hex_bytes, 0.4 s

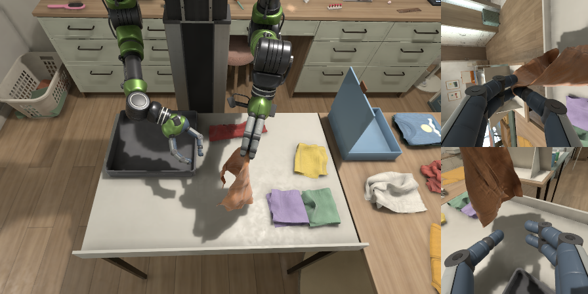R -66 699 428, 53 46 -71, -80 0 -60, 31, tips 0 -24 145, 12 23 147, -12 23 147. L 88 537 344, -23 52 -82, 15 86 50, 0, tips 0 5 145, 12 -4 146, -12 -4 147. Base. Camera 868, 3 83 55, 100 -3 0

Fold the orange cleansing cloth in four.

800800800800800800C10800800800800800800800800800800800800800800800FFF800800800800800800800800800800800800
